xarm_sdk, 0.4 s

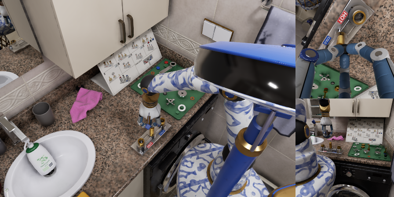R 337 249 142, 1 0 -100, 77 64 0, 7, tips 0 -10 145, 11 5 145, -11 6 145. Base. Camera -261 428 1071, 61 -17 -77, -26 -97 1
arm.set_servo_cartesian([336.6, 249.3, 142.3, 179.8, 0.3, 130.1])
arm.set_gripper_position(43)
arm.move_thumb(0.0, -10.2, 144.8)
arm.move_index(11.2, 5.2, 145.3)
arm.move_middle(-10.7, 5.9, 145.2)
base.move(0.0, 0.0, 0.0)

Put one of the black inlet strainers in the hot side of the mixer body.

arm.set_servo_cartesian([311.5, 289.7, 111.2, 179.8, 0.1, 145.9])
arm.set_gripper_position(0)
arm.move_thumb(0.0, -4.8, 141.9)
arm.move_index(2.1, 0.9, 140.3)
arm.move_middle(-2.2, 1.0, 140.3)
